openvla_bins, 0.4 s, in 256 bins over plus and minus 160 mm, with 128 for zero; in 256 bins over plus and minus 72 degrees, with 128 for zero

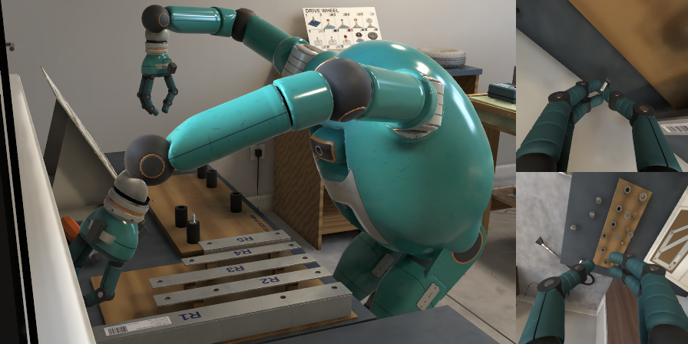R -266 -171 1757, -1 95 30, -73 20 -65, 20, tips 0 -19 145, 12 18 147, -12 18 147. L -264 186 942, -49 86 12, 77 49 -41, 0, tips 0 7 145, 12 -9 147, -12 -5 145. Base. Camera 504, 1 -95 -30

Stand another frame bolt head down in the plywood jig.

128 128 128 128 128 128 42 128 128 128 128 128 128 128 128 128 152 79 197 127 168 142 0 128 128 128 128 128 128 128 128 128 128 128 128
